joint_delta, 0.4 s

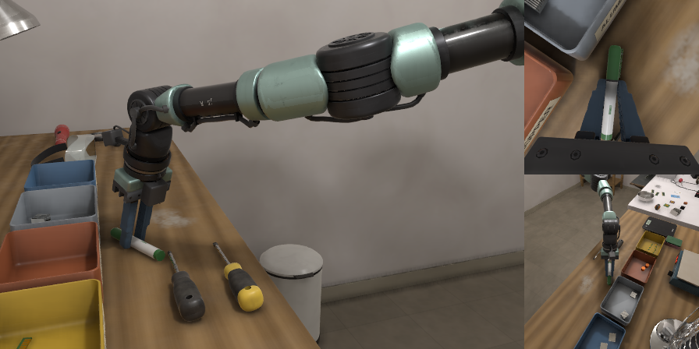R joints 6 75 91 47 98 59 7, 583 -359 916, 18 -31 -93, -87 -50 0, 16. Torso joints 661. Camera 618 420 1262, -30 -90 -30, -95 32 0

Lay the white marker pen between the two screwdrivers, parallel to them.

R491511500520500510489484
